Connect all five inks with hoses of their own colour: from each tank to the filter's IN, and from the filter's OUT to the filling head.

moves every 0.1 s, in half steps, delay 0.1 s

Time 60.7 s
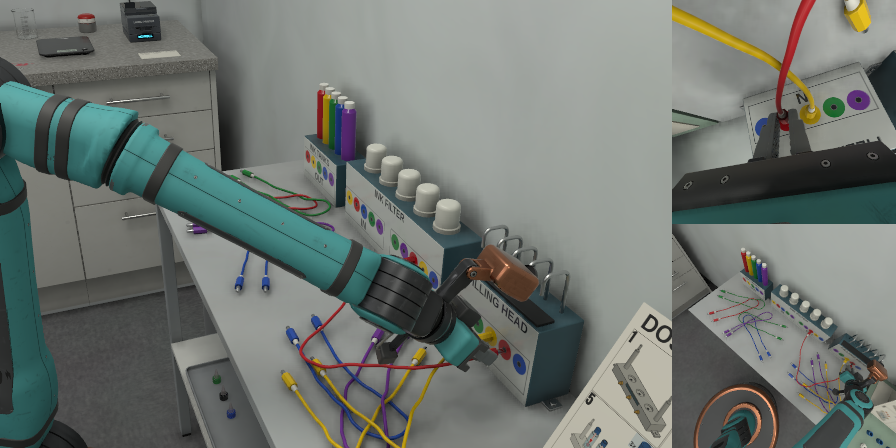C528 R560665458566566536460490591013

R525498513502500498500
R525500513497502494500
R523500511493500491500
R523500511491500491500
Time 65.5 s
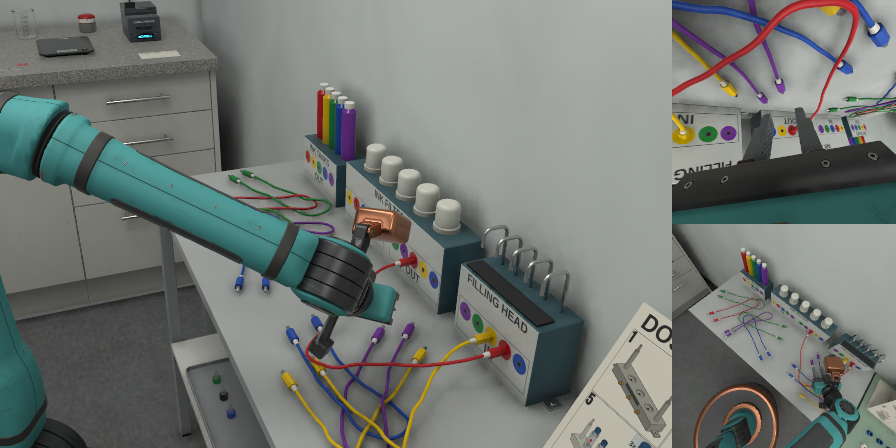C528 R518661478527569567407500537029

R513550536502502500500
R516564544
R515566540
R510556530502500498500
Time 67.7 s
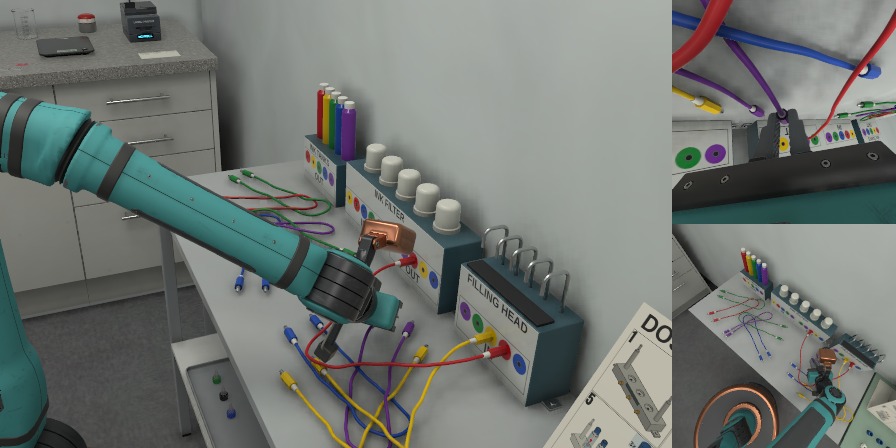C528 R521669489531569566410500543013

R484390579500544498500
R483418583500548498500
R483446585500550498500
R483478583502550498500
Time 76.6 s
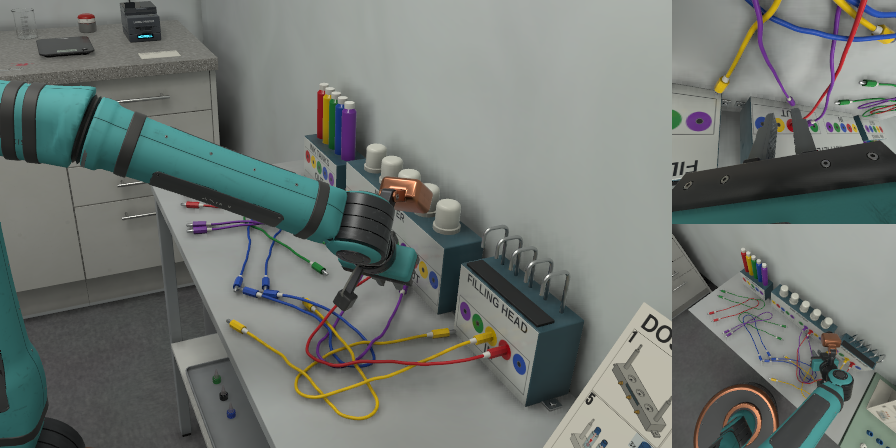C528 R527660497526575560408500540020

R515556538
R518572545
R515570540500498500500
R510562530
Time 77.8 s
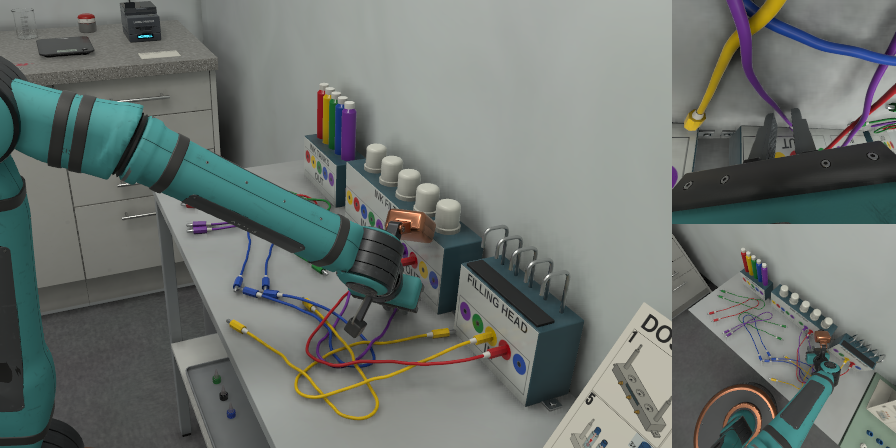C528 R531678506525575561408500539020

hold
hold
hold
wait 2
R484474470502502498500
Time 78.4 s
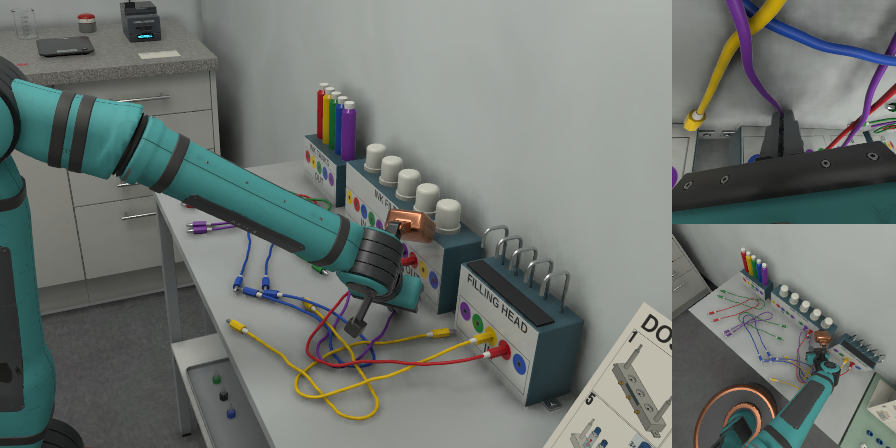C528 R530678506525575561408500539003

R471450440504506497500
R457428412509514495500
R454422401513522494500
R457426408513532494500
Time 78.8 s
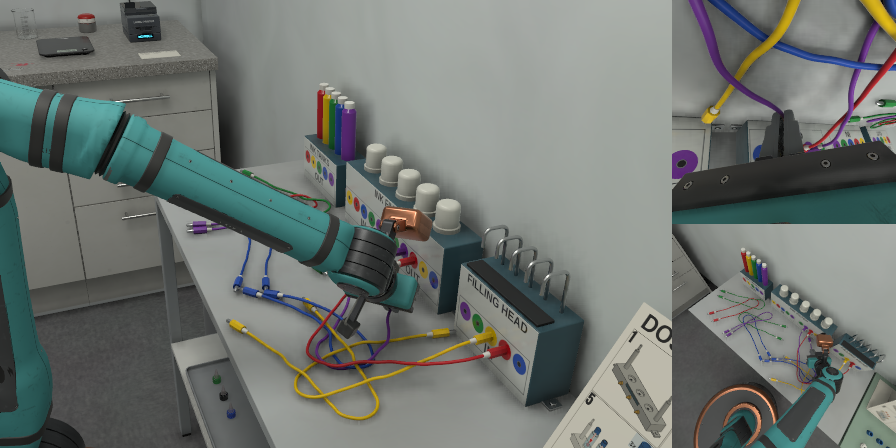C528 R527672499528574562409500541003

R464432419513538492500
R471438432511544491500
R475442442509546491500
R477446447509546491500
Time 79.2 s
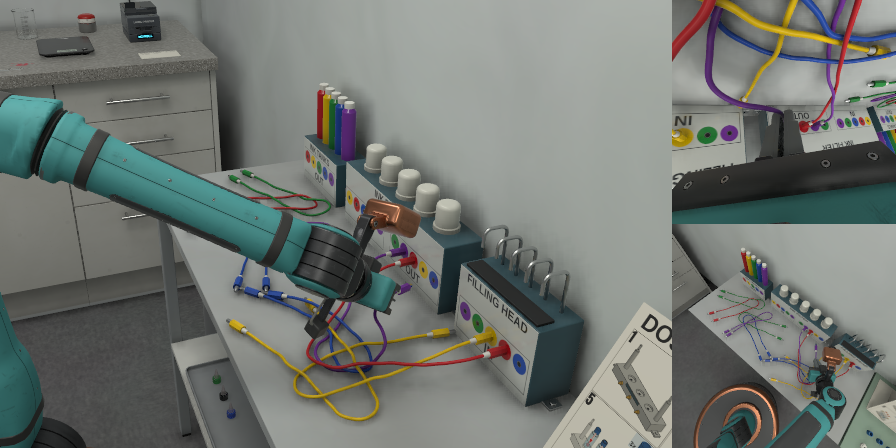C528 R522662486541568561418500557003

R478446449507546491500
R478446449507546491500
R480446449505548491500
R484452450505548493500
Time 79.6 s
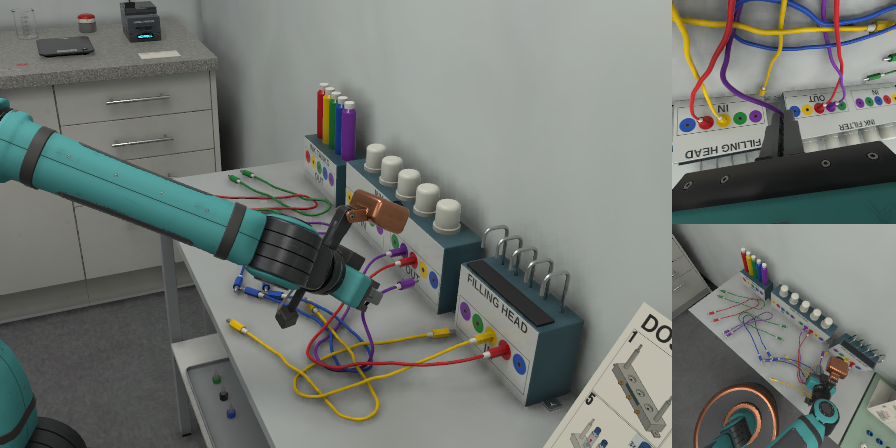C528 R519654478558563552434500575003

R488460450503548492500
R500472452503548494500
R508482453501548496500
R516490454500548498500
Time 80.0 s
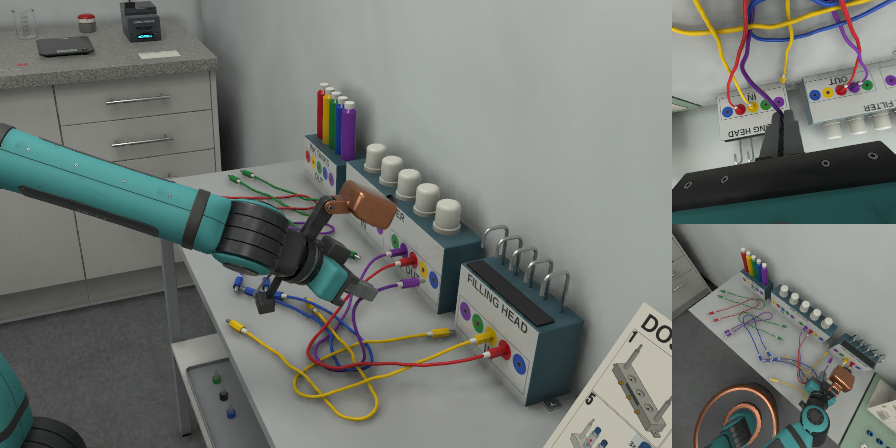C528 R517647470572560536455500589003

R518494454500548500500
R520496456500546500500
R519496460500544498500
R519496462500542498500
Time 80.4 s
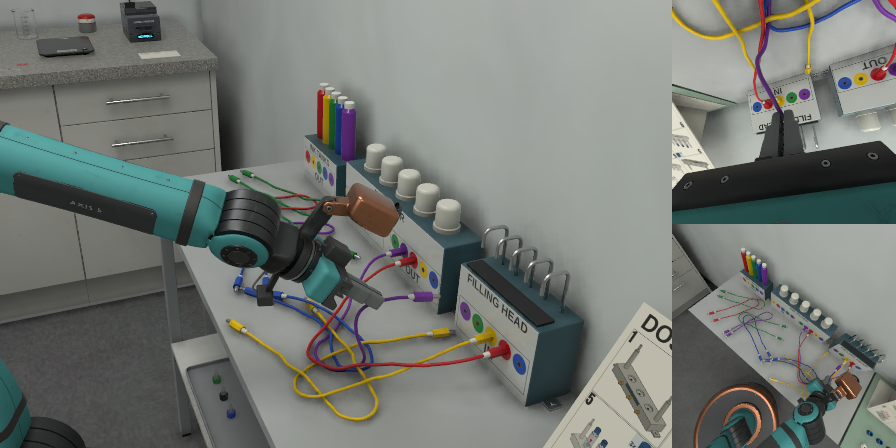C528 R520647463578560517478500598003

R517496462500540498500
R517496460500540500500
R520498458498544500500
R524502455498546500500
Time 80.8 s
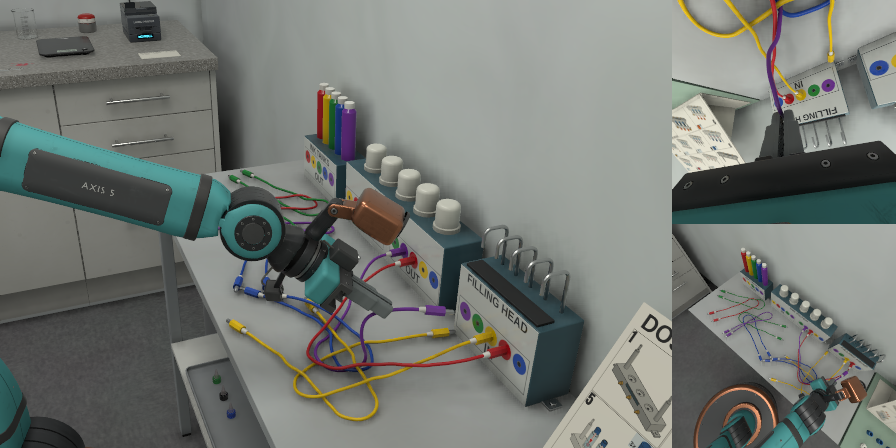C528 R523647458581559500500500600003

R530512455500548502500
R534520454501548504500
R538528456501548506500
R540534459501548508500
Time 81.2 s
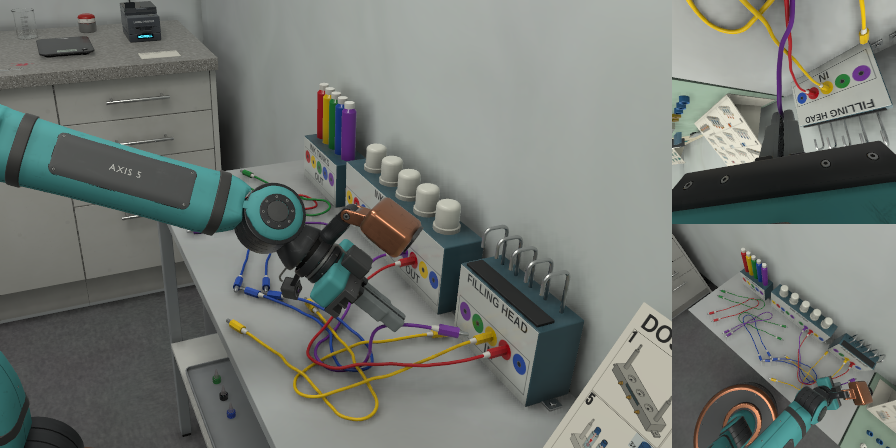C528 R527648451577560481524500597003

R540538459503548508500
R539544461505548509500
R535556466507546511500
R525568475508542513500
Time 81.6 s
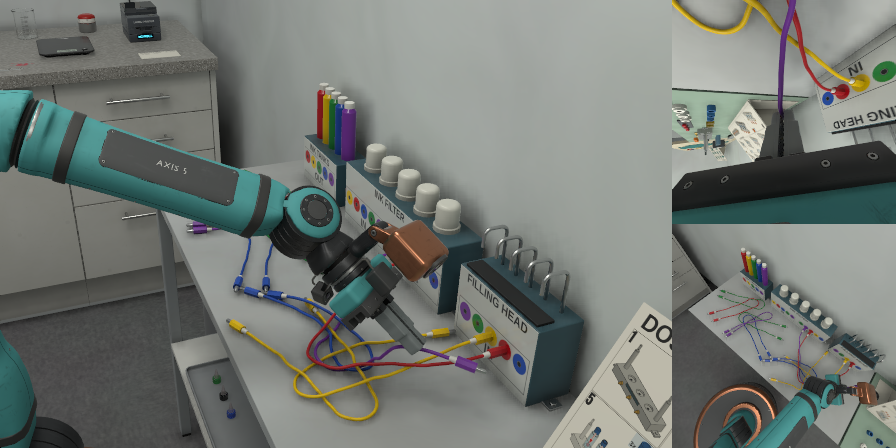C528 R533654445568564464547500588003

R512578487510532515500
R498578500512522516500
R489570507510514515500
R489554509509508511500
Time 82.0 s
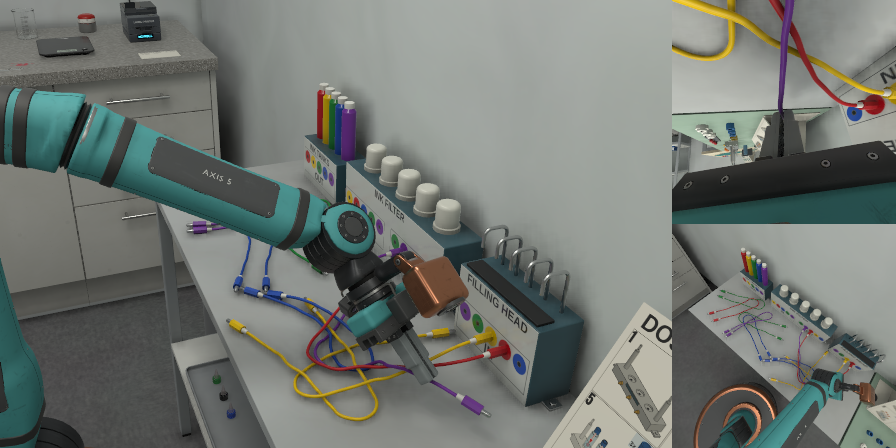C528 R537666442555571455563500577003

R491534507
R496518503503502504500
R496504501
hold
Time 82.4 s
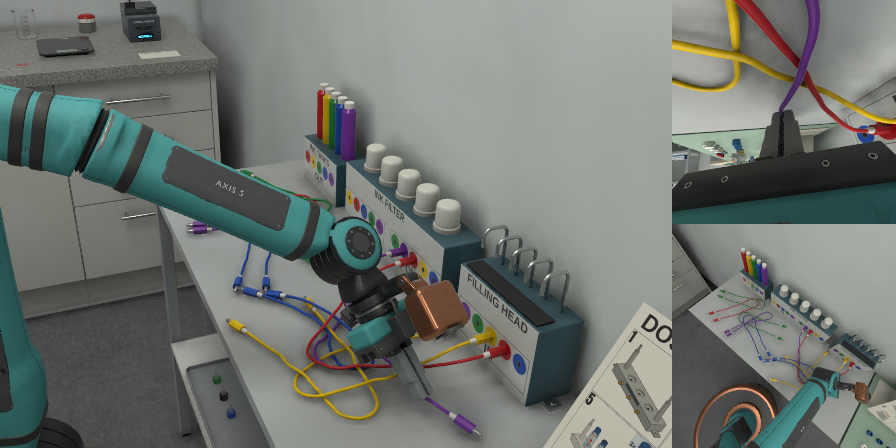C528 R535673443549575456566500575003

hold
hold
R498498500500500500525
hold
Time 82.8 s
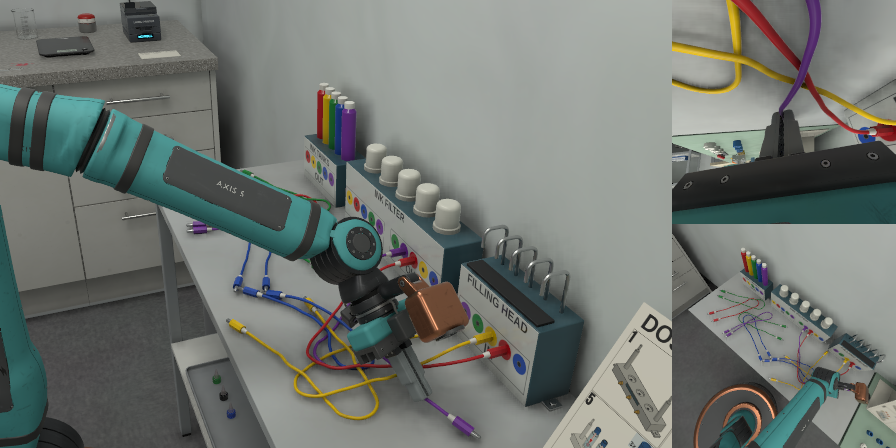C528 R535673443549576456566500575003

hold
hold
R498496500
R500476502
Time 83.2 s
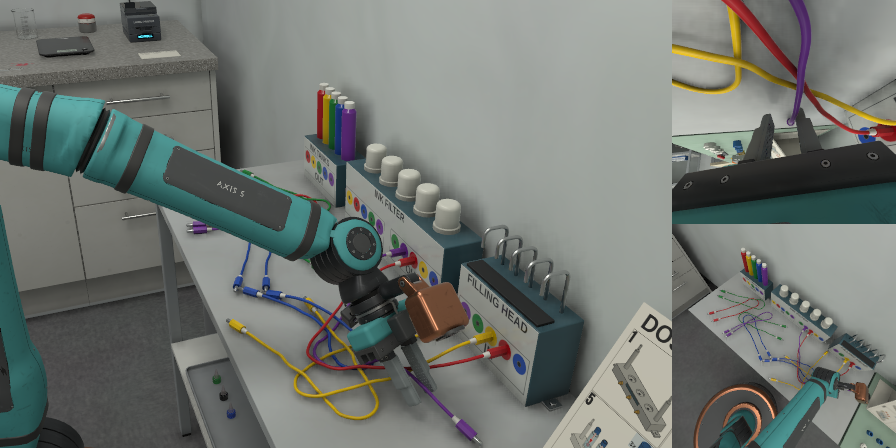C528 R535673443549576456566500575028

R499448504500498498500
R500416516498488498500
R500398532498478498500
R501404553498466498500
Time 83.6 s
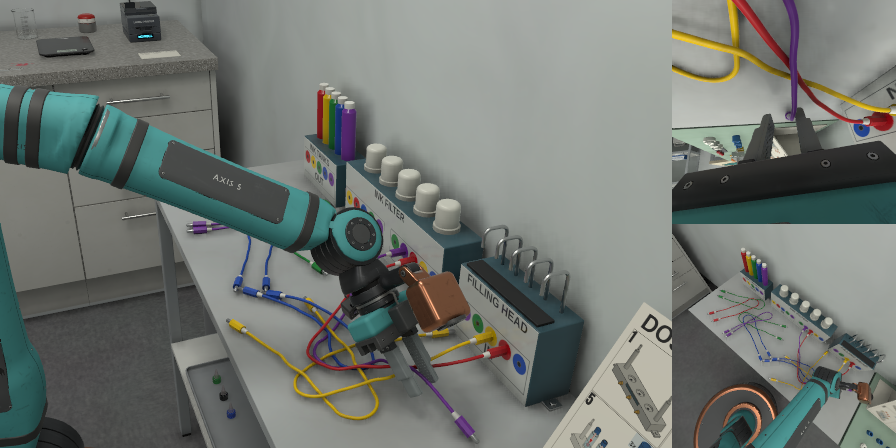C528 R535667443550575457565500576028

R503426567499456496500
R506450577499450496500
R506468581499448494500
R505480583499448494500
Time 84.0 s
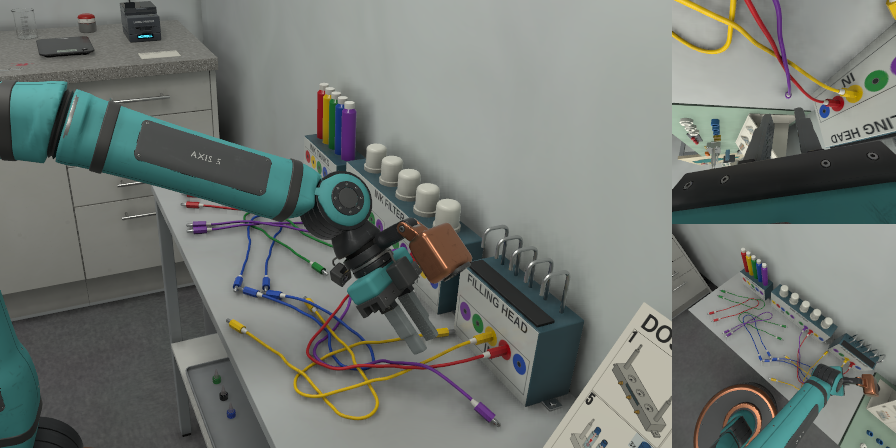C528 R536655452558574467549500587028

R505490583499446494500
R506498581499446494500
R506506581499446494500
R506518581501446494500
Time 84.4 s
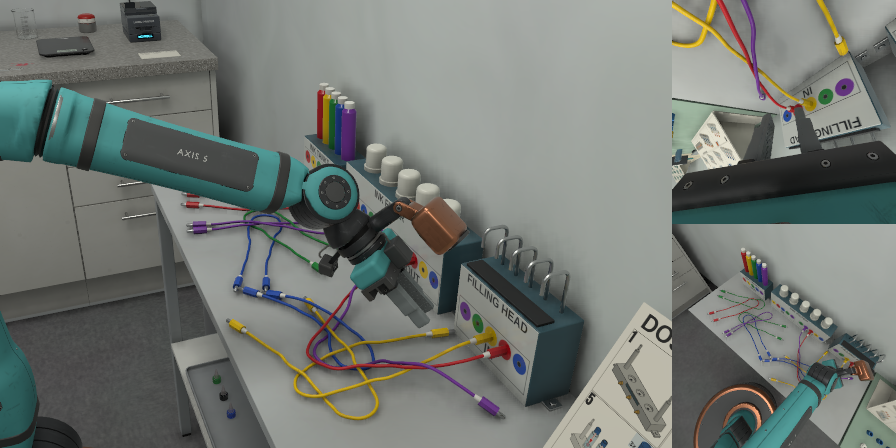C528 R537653465567572484523501597028

R504530581501446494500
R504536577503450494500
R503538569503456494500
R503532557503464494500
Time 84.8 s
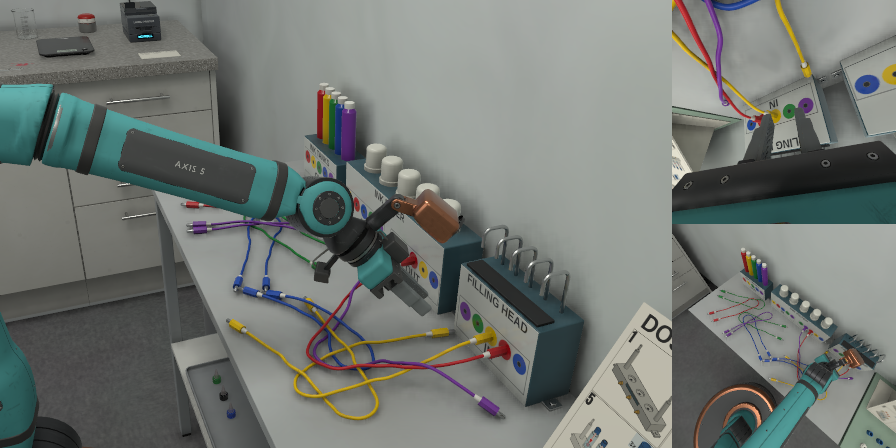C528 R538657478571571503495501600028

R503526543502472496500
R501516526500482498500
R500506514500490498500
hold
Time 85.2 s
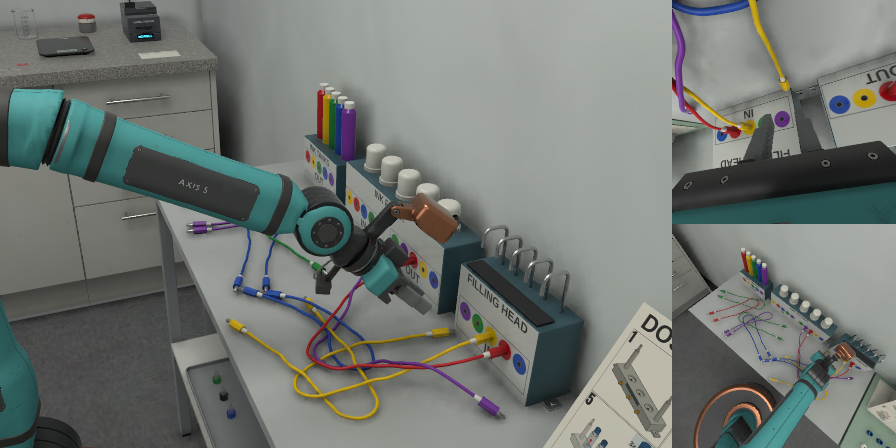C528 R539661485571569516478500598028

hold
hold
hold
R508512503500500502500
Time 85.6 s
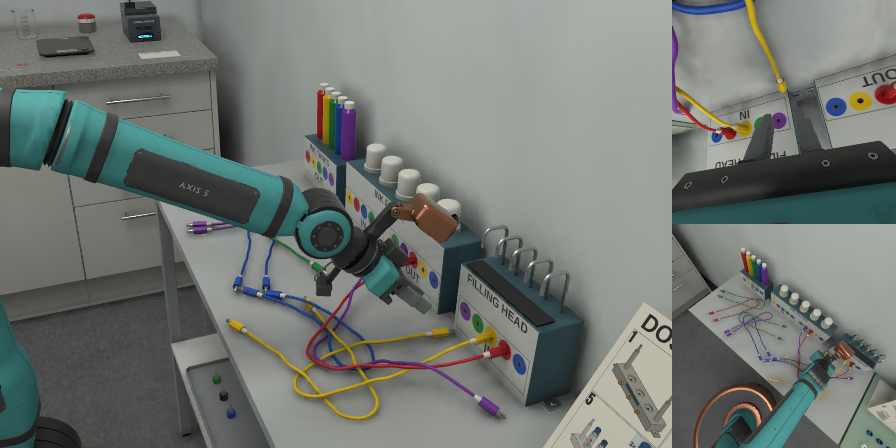C528 R539662486571568517476501597028

R519526507
R535550511499500504500
R543564512499500504500
R539566511
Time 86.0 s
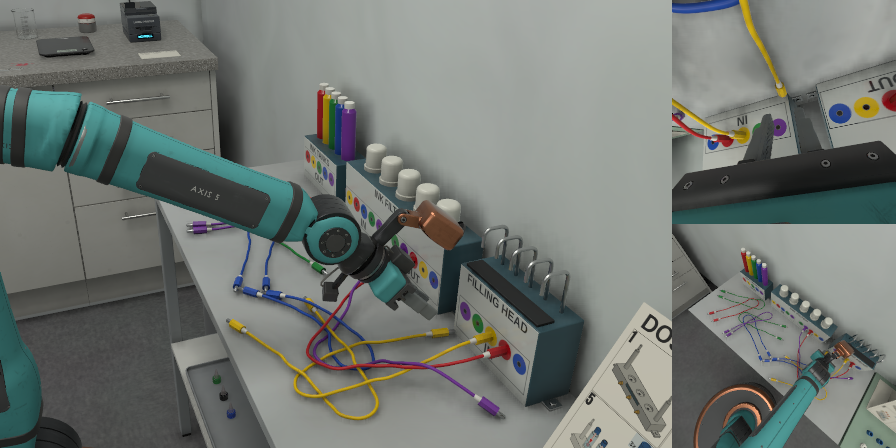C528 R542666487570569517476500597028

R527556508
R514542504500500502500
R506532503
R502524500
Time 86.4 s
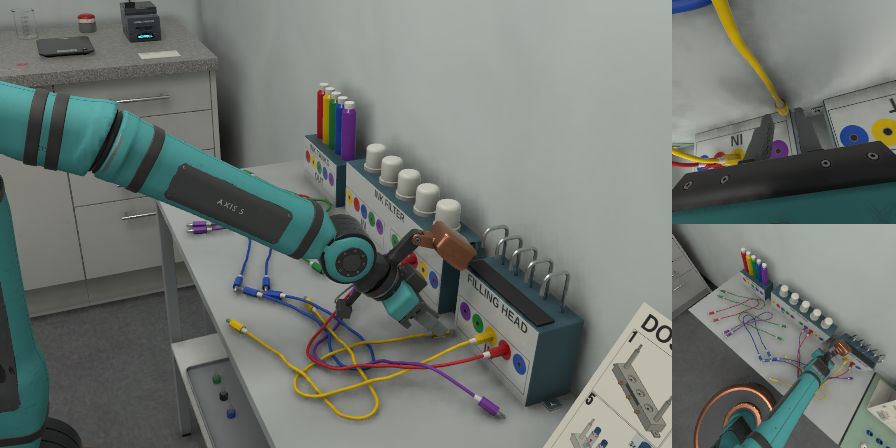C528 R547675488569571517476500597028

R502516500
R500508500
hold
hold
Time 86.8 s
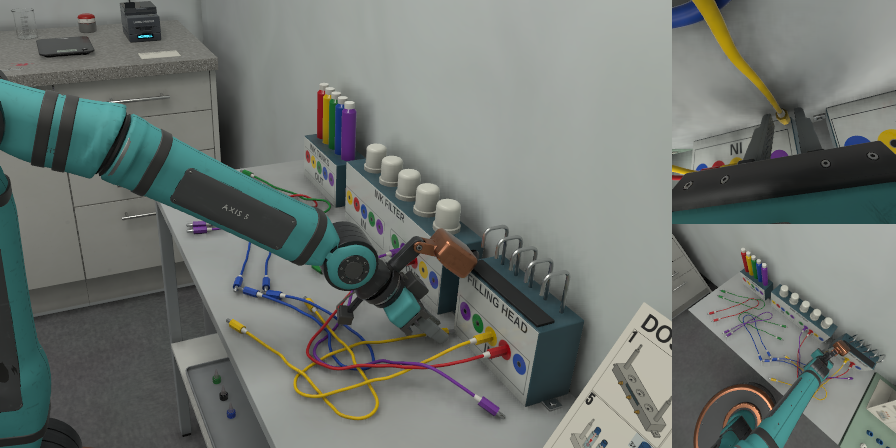C528 R547678489569571517476500597028

hold
R498498500500500500472
hold
hold
hold
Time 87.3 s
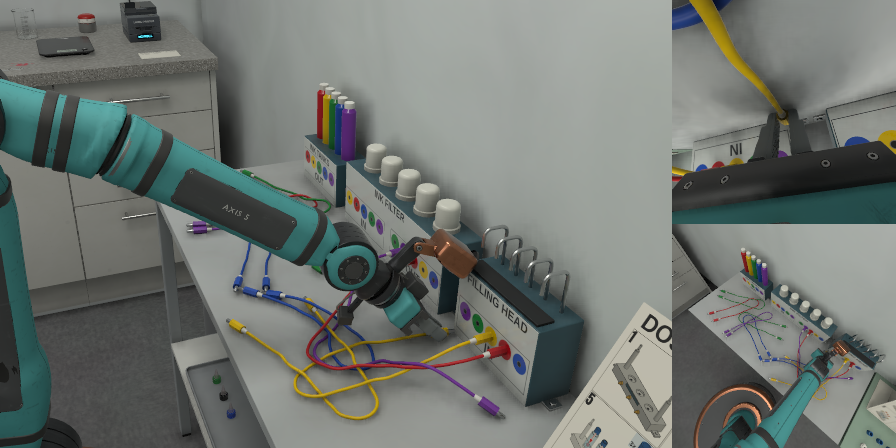C528 R547678489569571517476500597013

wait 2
R478478501500498500500
R457458505500496500500
R430432523500492500500
R413416545500488500500
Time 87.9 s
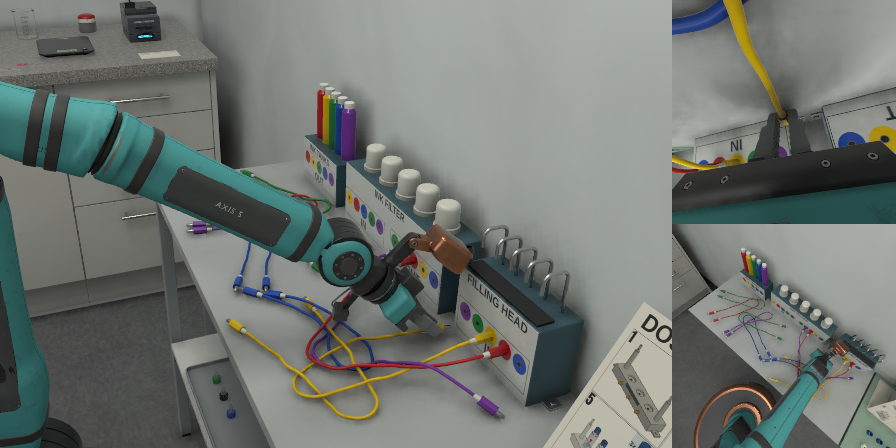C528 R544675489568571517475500597013

R408414573500482500500
R412418591500480500500
R439438599502480500500
R469462597502482500500
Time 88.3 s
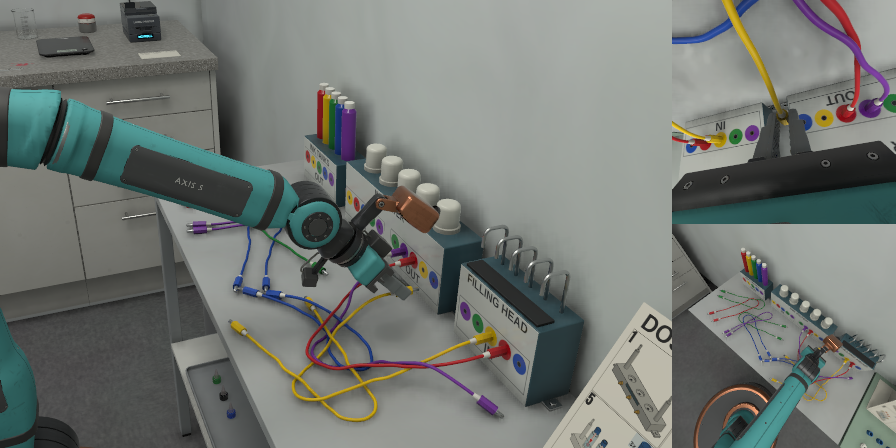C528 R531663499567571523467501594013

R502486577
R521502557502492500500
R522506533
hold
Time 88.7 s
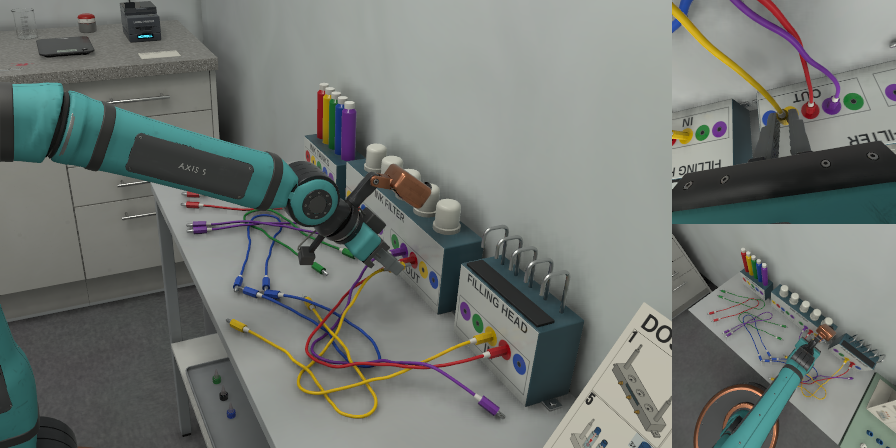C528 R530660511565571527461500592013

hold
hold
hold
R506512501504500502500
R512524504508500503500
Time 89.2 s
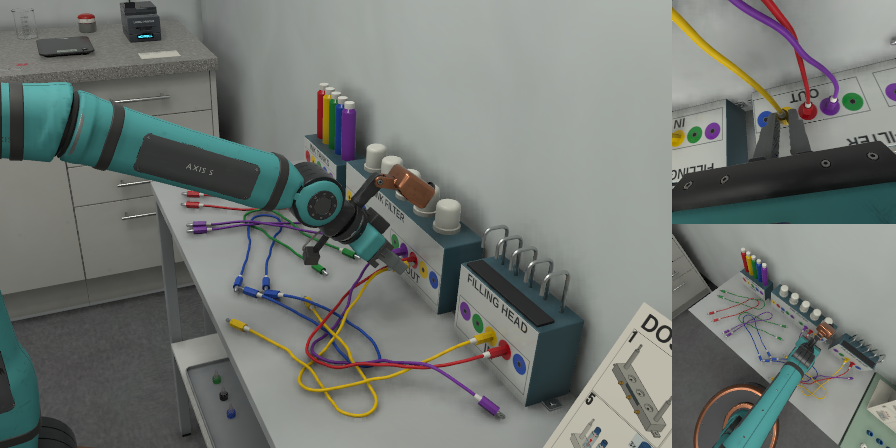C528 R531661512565571528460500592013

R517528506511500506500
R519520509511500506500
R521510509513500506500
R521502509512500504500
